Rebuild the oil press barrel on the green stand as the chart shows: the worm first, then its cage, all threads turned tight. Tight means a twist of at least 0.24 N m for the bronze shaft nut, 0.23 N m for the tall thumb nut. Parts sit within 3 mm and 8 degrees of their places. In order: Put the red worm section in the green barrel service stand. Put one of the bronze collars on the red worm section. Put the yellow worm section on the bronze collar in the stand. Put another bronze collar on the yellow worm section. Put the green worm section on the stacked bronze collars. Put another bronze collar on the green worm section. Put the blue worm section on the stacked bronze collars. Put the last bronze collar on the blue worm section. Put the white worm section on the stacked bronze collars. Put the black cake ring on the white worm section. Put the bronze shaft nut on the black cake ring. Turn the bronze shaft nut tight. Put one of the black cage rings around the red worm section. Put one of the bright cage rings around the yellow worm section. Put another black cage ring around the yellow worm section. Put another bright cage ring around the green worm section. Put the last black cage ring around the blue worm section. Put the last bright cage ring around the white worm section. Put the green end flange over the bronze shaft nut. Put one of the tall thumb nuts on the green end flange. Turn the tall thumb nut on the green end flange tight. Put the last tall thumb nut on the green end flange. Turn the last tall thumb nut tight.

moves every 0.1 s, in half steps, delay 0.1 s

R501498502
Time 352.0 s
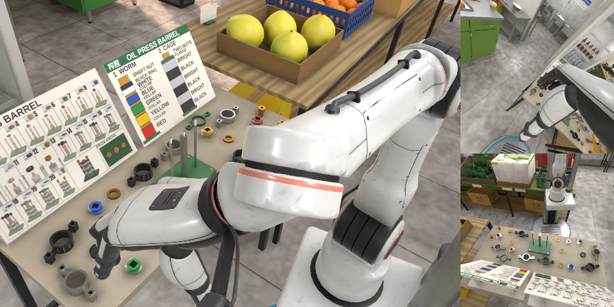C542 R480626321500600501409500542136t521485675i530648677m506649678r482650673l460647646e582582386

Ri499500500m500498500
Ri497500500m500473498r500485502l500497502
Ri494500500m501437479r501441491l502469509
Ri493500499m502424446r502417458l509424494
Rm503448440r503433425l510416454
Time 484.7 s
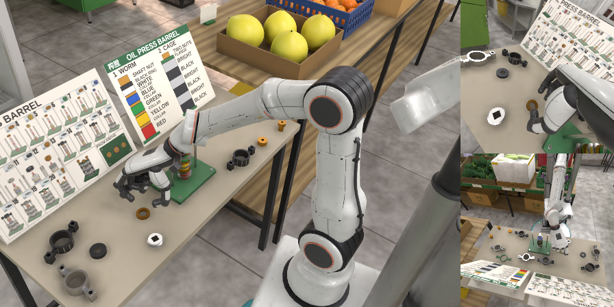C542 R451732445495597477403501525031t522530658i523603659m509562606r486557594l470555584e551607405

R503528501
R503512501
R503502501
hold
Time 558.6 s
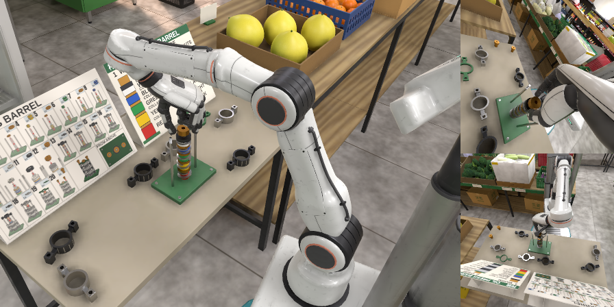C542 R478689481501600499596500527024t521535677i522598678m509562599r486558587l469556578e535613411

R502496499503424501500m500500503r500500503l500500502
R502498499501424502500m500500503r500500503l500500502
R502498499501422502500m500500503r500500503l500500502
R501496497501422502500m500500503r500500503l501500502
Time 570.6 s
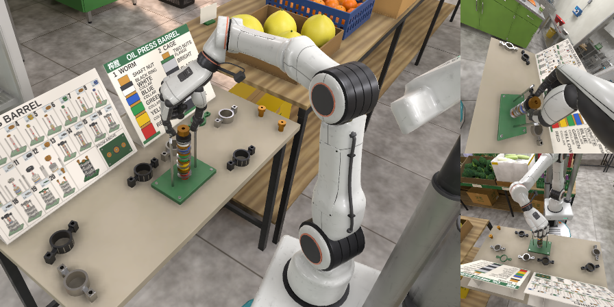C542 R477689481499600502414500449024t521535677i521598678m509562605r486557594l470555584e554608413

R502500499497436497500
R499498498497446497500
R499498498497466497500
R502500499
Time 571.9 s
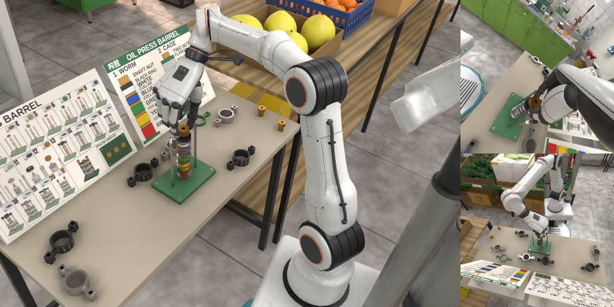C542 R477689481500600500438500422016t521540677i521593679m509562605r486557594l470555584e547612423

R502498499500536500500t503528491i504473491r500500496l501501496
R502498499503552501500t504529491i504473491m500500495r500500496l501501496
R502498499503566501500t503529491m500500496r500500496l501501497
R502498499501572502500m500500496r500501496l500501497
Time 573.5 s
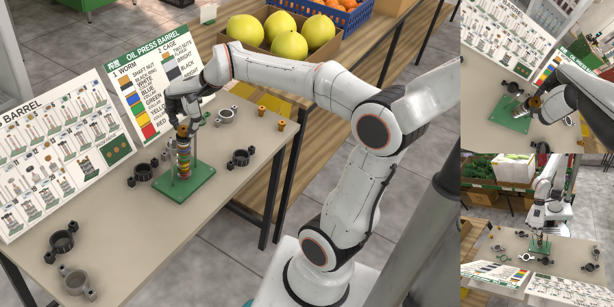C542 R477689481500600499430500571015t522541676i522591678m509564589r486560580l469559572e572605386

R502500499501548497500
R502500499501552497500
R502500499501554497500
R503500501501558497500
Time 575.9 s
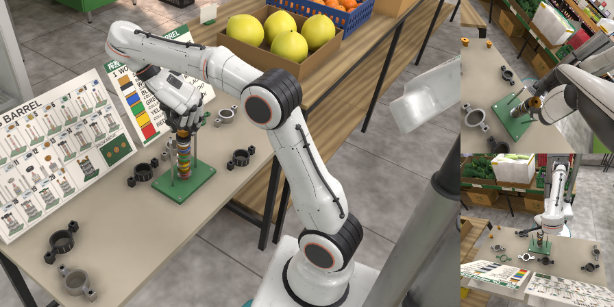C542 R477689481500600501598500478015t521541677i522591678m509564589r486561579l469559572e526620421

R504498498498502501500t500504499i500496499
Rt500499500i500501500
R504498498500502500500t500499500i500501500
R502498499500504500500t500499500i500502500
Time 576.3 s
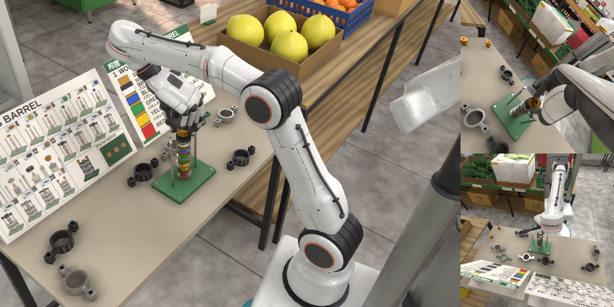C542 R477689481500600500597500477019t521538677i522592678m510564589r486561579l469559572e526620422

R502498499500500500500t500499500i500502500
R502498499500476500500t500496500i500505500m500500503r500499502l500499502
R502498499500452500500m500498509r500500505l501496504
R502498499500438500500t501498500m500499506r500498505l501497507
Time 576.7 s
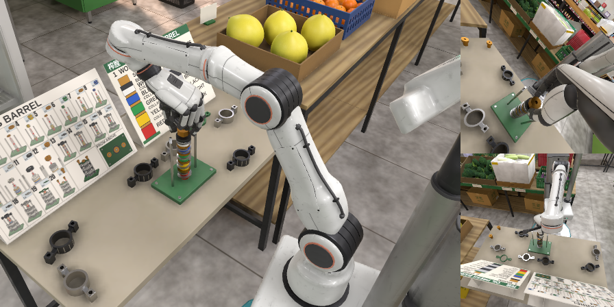C542 R477689481500600500599500488024t521535677i521596678m510564591r486561581l469558573e528618419

R502498499500430500500t501501500m500497507r500497509l501499504
R502496499501426502500m499498506r500497507l501500503
R502496499503426501500r500499506l501500502
R502496499503428501500m500500503l500500502
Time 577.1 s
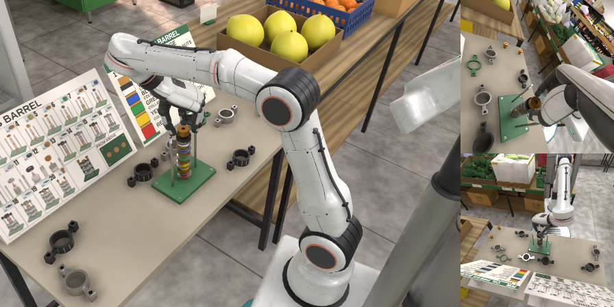C542 R477689482500600499592500539023t521535677i522599678m509560601r486557590l470556579e537611409

R501498497501426502500m500501503r500500503l500500502
R502498499501426502500l500500503
R504496498503428501500m500501502
R502496499501428502500m500501502l501500502
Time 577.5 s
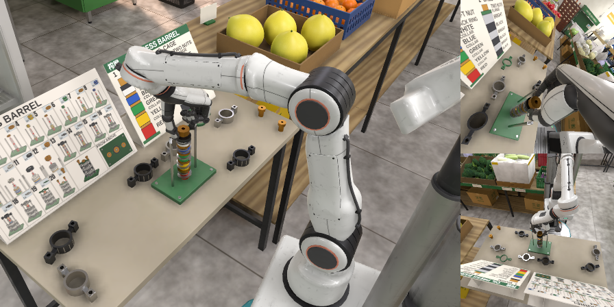C542 R477689481501600499559500581023t521535677i522598678m509561604r486558594l469556583e551606400

R502498499502426504500i500499500l501500502
R502498499502426504500
R504496498502426504500
R502496499501428502500
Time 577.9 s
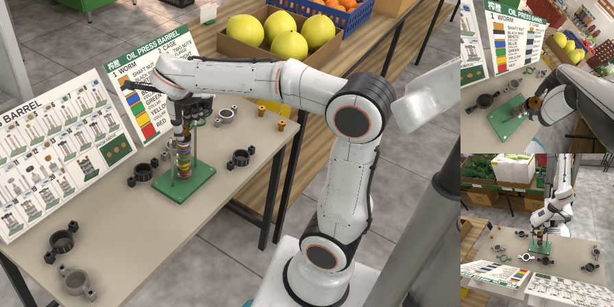C542 R477689481502600499507501600023t521535677i522598678m509562605r486557594l470556585e566604392

R502498499501428502500
R502498499500434504500
R503496501500444504500
R503496501500450504500
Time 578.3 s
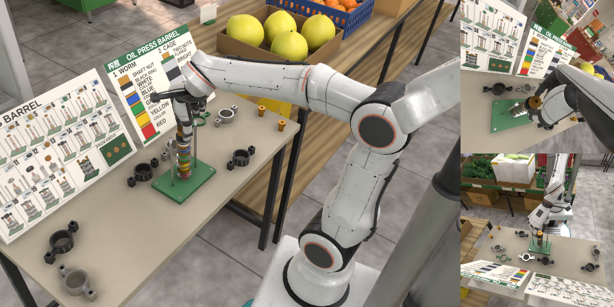C542 R477689481502600499457501590023t521535677i522598678m509562606r486557594l470556585e572604387

R502498499500452504500
R503498501502452504500
R501498502501454502500
R501498502499456503500
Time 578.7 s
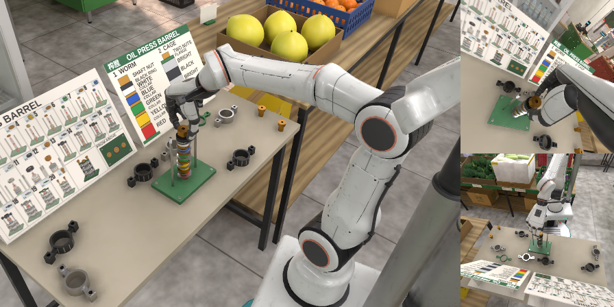C542 R477689481501600501428500569023t521535677i522598678m509562606r486557594l470556585e572604386

R501498502499454503500
R501500502499450503500
R500500500498448501500
R500498500498444501500
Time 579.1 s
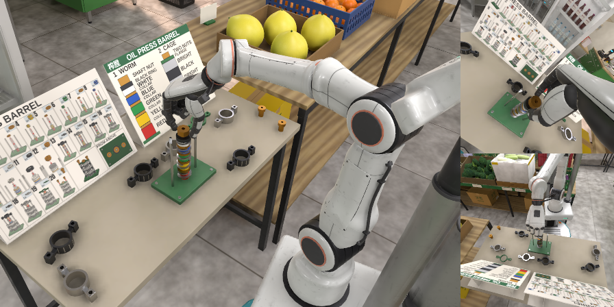C542 R477689481501600501408500539023t521535677i522598678m509562606r486557594l470556585e568604391

R500498500498438501500
R500500500496432502500
R501500502496428502500
R501498502497428499500
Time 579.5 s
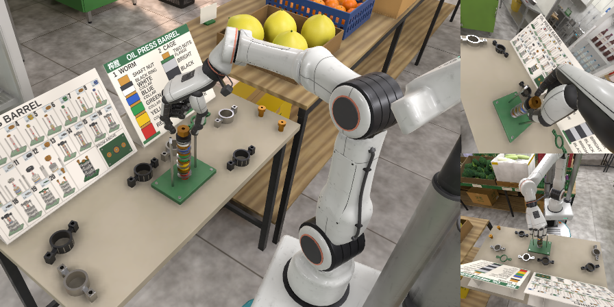C542 R477689481500600502400500492023t521535677i522598678m509562606r486557594l470556585e560605403

R500498500497428499500
R500500500497428499500
R502500499497428497500
R502498499497434497500
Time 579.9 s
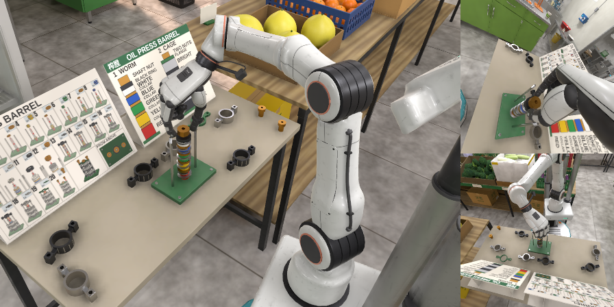C542 R477689481499600502419501442023t521535677i522598678m509562606r486557594l470556585e552609417

R500500500497442497500
R500500500497462497500
R499500498497484497500
R501498497
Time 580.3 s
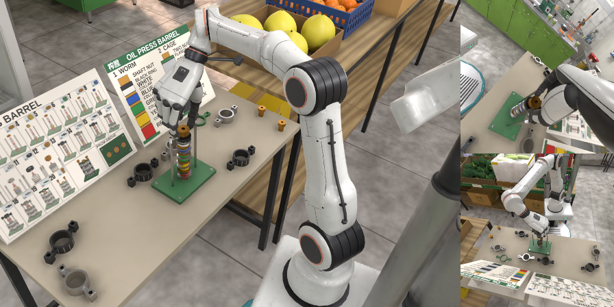C542 R477689481499600501444501417023t521535677i522598678m509562606r486557594l470556585e546613424

hold
Rt500502500i500498500
Rt500506500i500494500
R502498499500502500500i500494500
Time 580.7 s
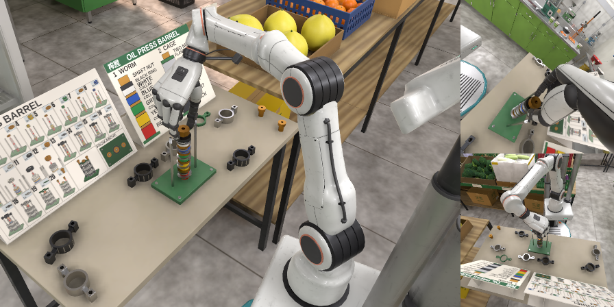C542 R477689481500600500445500417021t522537677i522597679m509562606r486557594l470556585e546613425

Rt500506500i500493500
R502498499500502500500t500500499i500493500
R501498497500504500500t500507498i500492498m500500499r500500499l500500499
Rt501518495i502483494m500500496r500500496l500500496
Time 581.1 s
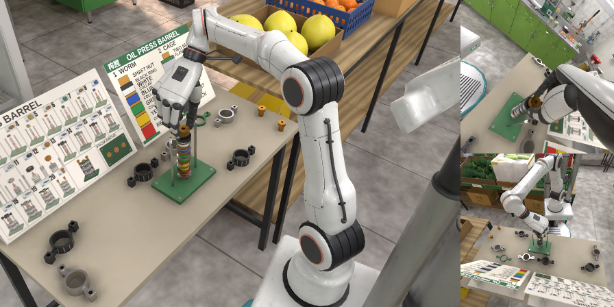C542 R477689481500600500443500418016t521540677i522591679m509562606r486557594l470556585e546613424

R502500499500514500500t502528491i504475490m500499495l501500496
R502498499500530500500t503529491i505474490m500500495r500500496l501501496
R502498499501546502500m500500495r500500496l501501496
R502498499501560502500i504474491m500500496r500500496
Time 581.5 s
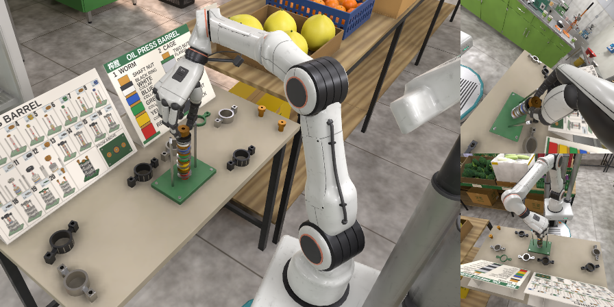C542 R477689481501600500434500425013t520542676i522590678m509562601r486557590l470556581e548612422

R502498499501570502500m500500496r500501496l500501497
R502498499503574501500m500500496r499501496l500501497
R502498499503574503500t505528491m500500496r499501496l500501497
R502498499503574503500m500500496r499501496l500501497
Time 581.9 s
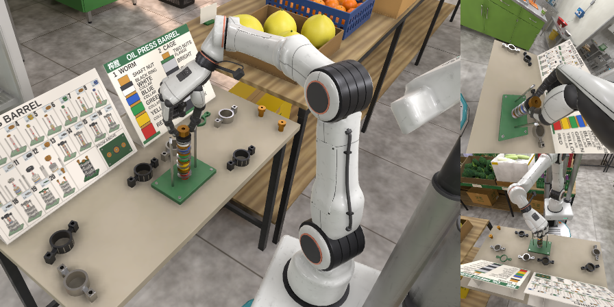C542 R477689481501600499404501472013t520542676i522590678m509562594r486558584l470558575e558606406

R502500499503570503500m500501496
R502500499503568501500r500502498l500501498
R502498499503564501500m500502498
R502498499504560500500
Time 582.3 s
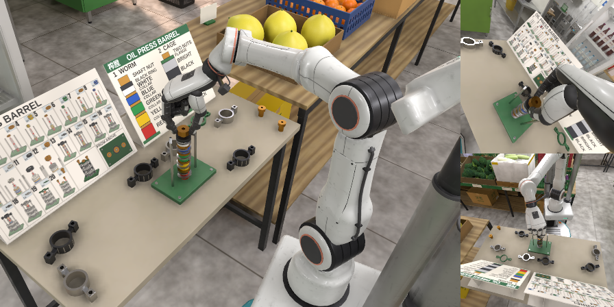C542 R477689481501600498403501524013t520542676i522590678m510563590r486560580l469559573e566604393

R504500498504554500500t505528491r500502499
R504500498504550498500
R502500499502548499500
R502500499502546499500
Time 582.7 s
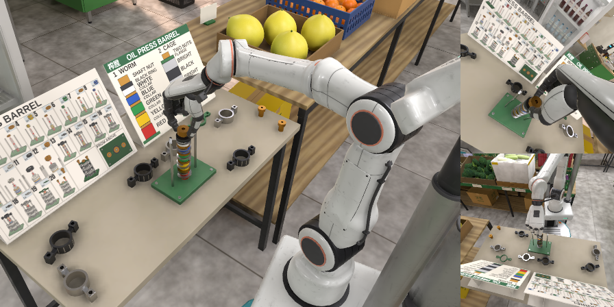C542 R477689481500600499420501559014t521542676i522590678m510564589r486561580l469559572e571604387

R504500498502546499500
R502500499502546499500
R502500499501548497500
R502500499501550497500
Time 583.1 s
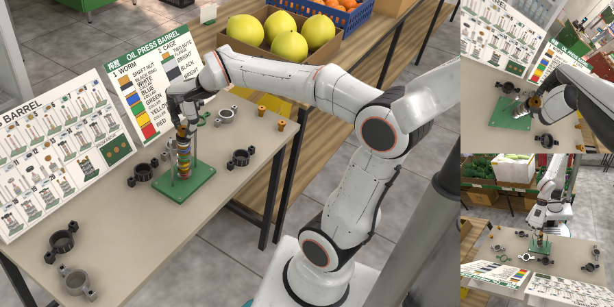C542 R477689481499600499445500583014t521542676i522590678m510564589r486561580l469559572e573605386

R502500499501556497500
R502498499501564497500
R503498501501570497500
R503498501501572497500
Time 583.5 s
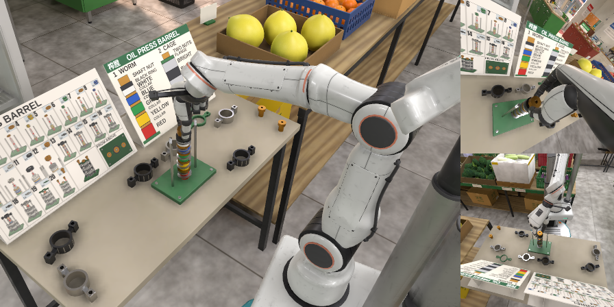C542 R477689481499600500486500599014t521542676i522590678m510564589r486561580l469559572e569604391

R503498501500574496500
R503498501500574496500
R503498501498572496500
R503498501498574496500
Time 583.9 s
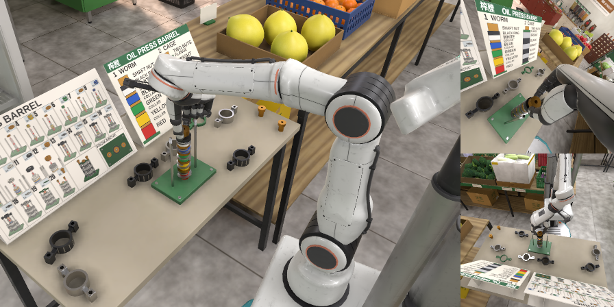C542 R477689481499600500534500594014t522542676i522590678m510564589r486561580l469559572e559605396

R503498501498574496500
R503498501499574498500
R503498501497572499500
R503498501497574499500
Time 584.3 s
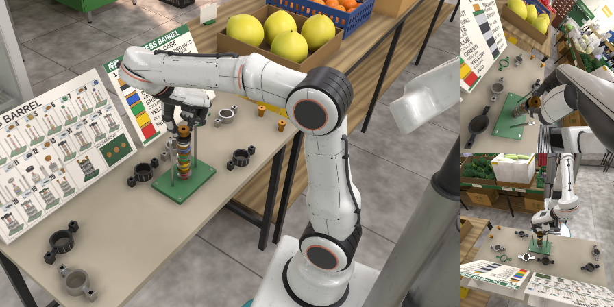C542 R477689481499600501582500557014t521542676i522590678m510564589r486561580l469559572e540610407

R503498501497574497500
R504498500497572499500t505528492
R504498500497568499500
R502498499497560499500
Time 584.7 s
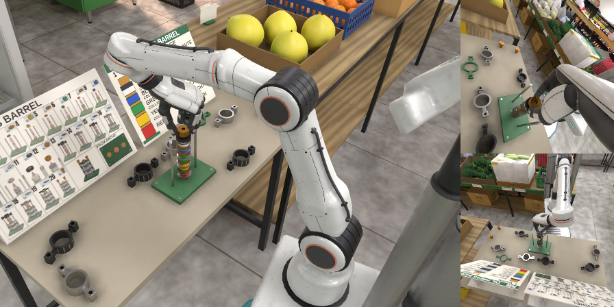C542 R477689481500600501600500507014t521541677i522590678m510564589r486561580l469559572e529617417

R502498499497548499500
R502498499500526500500
R502498499500508500500
hold
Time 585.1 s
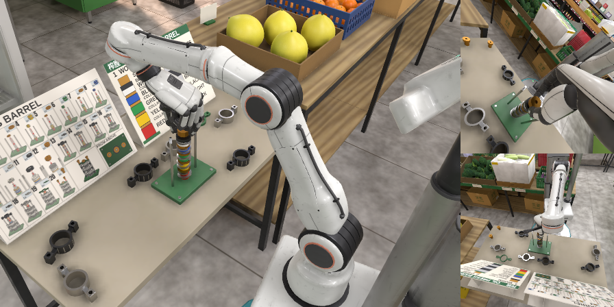C542 R477689481500600500598500479014t521542677i522590678m510564589r486561580l469559572e526620421

hold
R504498500498502501500t504518495i502483495
Rt501504499i501496499
R502498499500502500500t500499500i500501500
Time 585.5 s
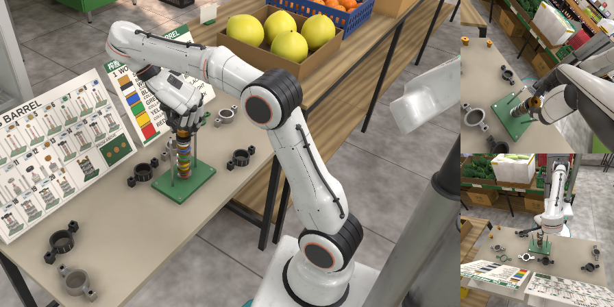C542 R477689481500600500598500478015t521541677i522590678m510564589r486561580l469559572e526620422

R502498499500504500500t500499500i500501500
Rt500499500i500502500
R502498499500498500500t500498500i500502500
R502498499500476500500t501495500i500505500m500500503r500499502l500499502
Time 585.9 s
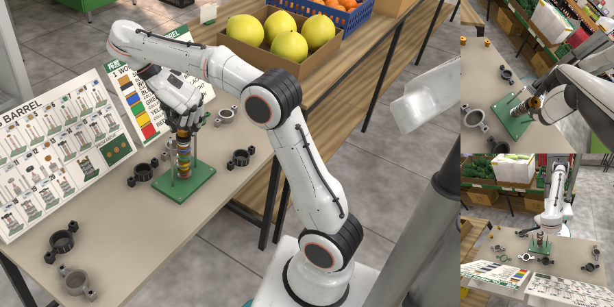C542 R477689481500600500597500476018t521539677i522592678m510564589r486561580l469559572e526620422

R504498498500452500500m500499508r500500505l501496504
R503498497500436500500t500498500i499503500m499499508r500498505l501497507
R502498499502428499500m499500508r500497509l501499504
R502498499502426499500m500500504l501500503
